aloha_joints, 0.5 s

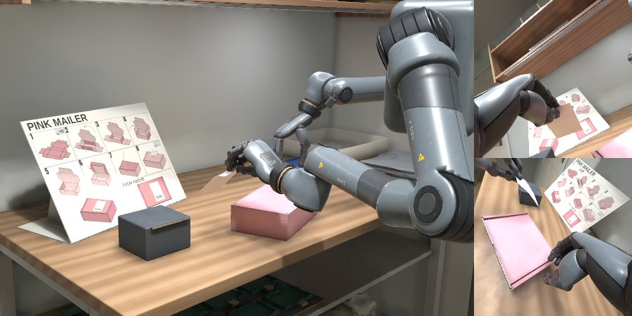R joints 11 68 -36 135 51 -58 29, 434 -158 929, -17 6 -98, 82 56 -11, 26, tips 17 26 123, 25 68 125, 6 68 124, -15 69 121. L joints -28 36 -31 137 84 23 -66, 448 107 977, 84 -31 -45, -46 4 -89, 0, tips 17 -39 123, 24 -50 125, 6 -53 125, -13 -49 120. Torso joints 716. Base. Camera -160 1202 1292, 48 -85 -23, -87 -49 1
[-0.485, 0.635, -0.533, 2.383, 1.473, 0.393, -1.147, 0.00, 0.017, -0.039, 0.123, 0.024, -0.050, 0.125, 0.006, -0.053, 0.125, -0.013, -0.049, 0.120, 0.191, 1.190, -0.628, 2.363, 0.886, -1.015, 0.505, 0.27, 0.017, 0.026, 0.123, 0.025, 0.068, 0.125, 0.006, 0.068, 0.124, -0.015, 0.069, 0.121, 0.716, 0.000, 0.000, 0.000]

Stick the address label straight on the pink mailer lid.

[-0.473, 0.341, -0.857, 2.297, 1.374, 0.558, -1.473, 0.00, 0.020, -0.054, 0.118, 0.023, -0.041, 0.121, 0.006, -0.049, 0.123, -0.013, -0.048, 0.120, 0.191, 1.189, -0.628, 2.363, 0.886, -1.015, 0.505, 0.27, 0.017, 0.026, 0.123, 0.025, 0.068, 0.125, 0.006, 0.069, 0.124, -0.015, 0.069, 0.121, 0.716, 0.000, 0.000, 0.000]
